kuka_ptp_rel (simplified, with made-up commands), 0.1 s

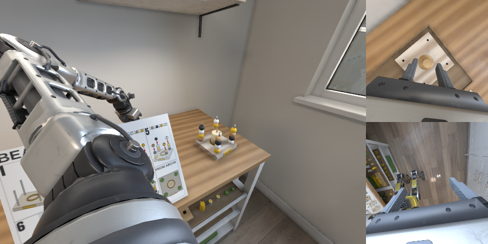R joints 6 138 21 91 -38 109 -163, 305 -352 446, 0 0 -100, 0 -100 0, 110. L joints 45 126 -89 85 -49 35 -18, 151 729 100, 32 25 -92, 62 -79 0, 46. Torso joints 367. Base. Head 62 30. Camera 83 80 466, 41 77 -50, 88 -47 0

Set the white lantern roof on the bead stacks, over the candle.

L: PTP_REL {A1 0.00, A2 -0.35, A3 -0.34, A4 0.01, A5 -0.05, A6 -0.49, A7 0.09}
